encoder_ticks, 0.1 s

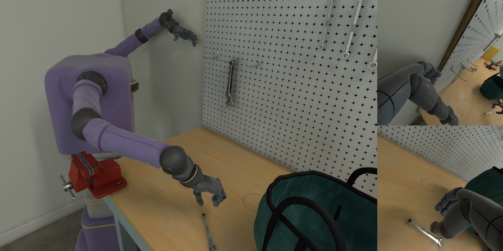R joints 54 87 -59 57 118 -51 -37, 416 -718 105, 2 5 -100, 100 -5 2, 25, tips 17 20 106, 26 61 106, 7 61 106. L joints 123 38 -85 97 -74 53 -86, 483 28 475, -12 -85 -52, -98 1 21, 83, tips 17 11 104, 26 -92 107, 7 -92 107. Torso joints 430. Camera 255 -1246 620, 17 88 -43, 98 -19 0
2659,3038,1375,2695,3386,1469,1625,25,17,20,106,26,61,106,7,61,106,3447,2475,1080,3156,1202,2646,1070,83,17,11,104,26,-92,107,7,-92,107,430

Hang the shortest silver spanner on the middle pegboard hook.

2626,3000,1369,2630,3403,1494,1551,25,17,20,105,26,60,107,7,61,107,3447,2475,1080,3156,1202,2646,1070,83,17,11,104,26,-92,107,7,-92,107,430
